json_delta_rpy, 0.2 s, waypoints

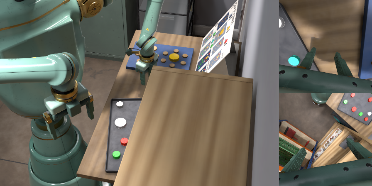R 482 -93 478, 0 0 -100, 0 100 0, 110. L 110 458 74, 0 -1 -100, -30 95 -1, 51. Base. Camera 1225 -389 1348, -58 42 -70, 61 79 -3

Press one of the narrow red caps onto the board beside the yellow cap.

{"right": {"position": {"x": 0.1, "y": 0.0, "z": -0.1}}, "left": {"position": {"x": 23.7, "y": -47.2, "z": 0.1}, "rotation": {"roll": 0.0, "pitch": 0.0, "yaw": 0.5}}}
